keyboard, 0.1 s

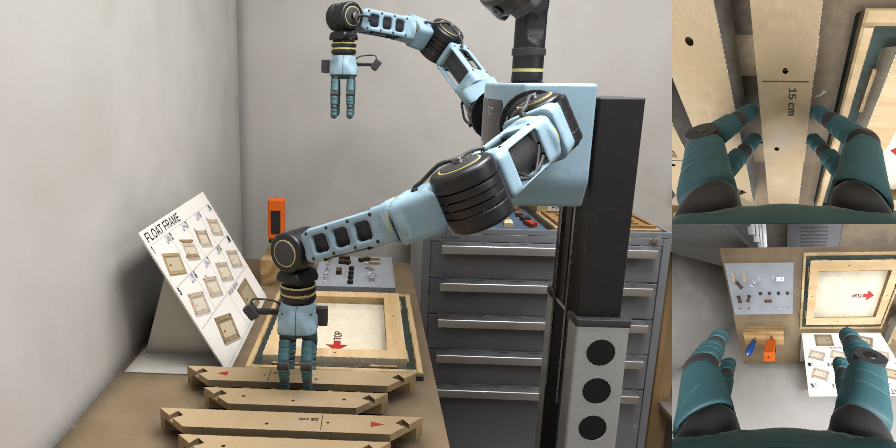R 18 70 1543, 0 100 0, -6 0 -100, 112, tips 19 -66 131, 19 66 131, -19 66 131, -19 -66 131. L -59 485 975, 0 100 0, 5 0 100, 54, tips 19 35 131, 19 -35 131, -19 -34 131, -19 35 131. Base. Camera 503, 0 22 98, 100 -1 0

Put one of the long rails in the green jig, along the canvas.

L> x9 thumb 0 -3 0 index 0 2 0 middle 0 3 0 ring 0 -2 0
